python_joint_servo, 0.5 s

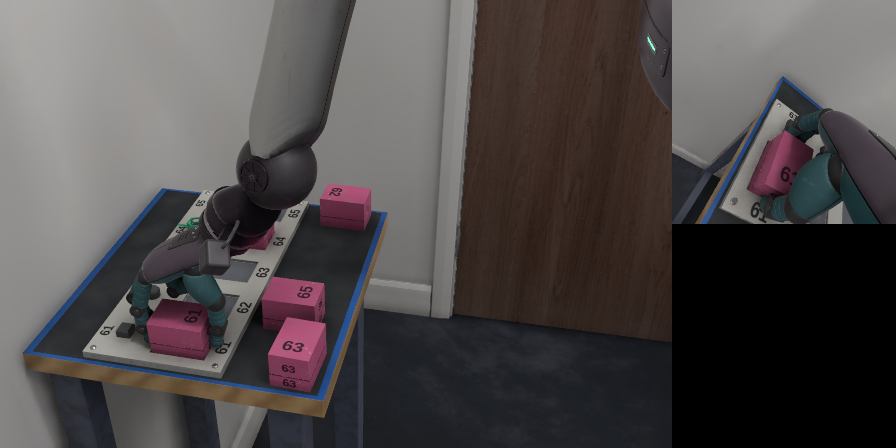R joints -12 80 7 86 32 -27 -23, 589 150 15, 1 0 -100, 100 0 1, 58, tips 15 10 125, 24 82 126, 6 83 126, -10 43 56, -22 42 51. Torso joints 888. Base. Camera 260 761 572, 21 -82 -53, -97 -24 -1
arm.servo_j([-0.211, 1.388, 0.127, 1.500, 0.563, -0.463, -0.403])
arm.gripper.move(0.058)
arm.move_thumb(0.015, 0.010, 0.125)
arm.move_index(0.024, 0.082, 0.126)
arm.move_middle(0.006, 0.083, 0.126)
arm.move_ring(-0.010, 0.043, 0.056)
arm.move_little(-0.022, 0.042, 0.051)
torso.move(0.888)
base.move(0.000, 0.000, 0.000)

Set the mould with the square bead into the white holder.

arm.servo_j([-0.209, 1.338, 0.131, 1.537, 0.584, -0.451, -0.426])
arm.gripper.move(0.068)
arm.move_thumb(0.015, 0.007, 0.125)
arm.move_index(0.024, 0.087, 0.126)
arm.move_middle(0.006, 0.087, 0.126)
arm.move_ring(-0.010, 0.040, 0.064)
arm.move_little(-0.021, 0.040, 0.057)
torso.move(0.887)
